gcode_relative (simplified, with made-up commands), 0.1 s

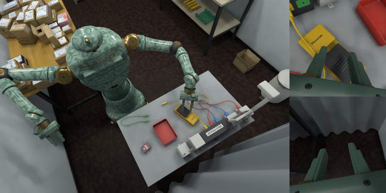R 445 -443 179, 74 10 -67, 13 -99 0, 40. L 626 356 88, 51 -40 -76, -63 -77 -2, 40. Base. Camera 886 27 1104, -43 12 -90, 47 88 -11

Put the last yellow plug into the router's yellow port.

T2 G91 G1 X-18.0 Y-6.4 Z-0.5 A0.2 B0.1 C-6.5 S39.9
